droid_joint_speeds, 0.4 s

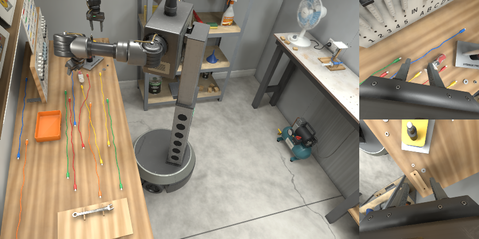R joints 104 25 -126 73 -65 21 37, 624 -304 1033, 0 0 -100, 98 19 0, 54. L joints 94 19 -117 100 -51 -26 -28, 600 118 973, 45 -12 -88, -26 -97 0, 43. Torso joints 839. Base. Camera -222 1304 2050, 7 -68 -73, -97 -22 12

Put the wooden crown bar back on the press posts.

[-0.46, 0.14, 0.06, -0.37, 0.18, -0.18, -0.90, 0.51, -0.01, 0.00, 0.00, 0.00, 0.01, -0.01, -0.01, 0.61, 0.005, 0.000, 0.000, 0.000]
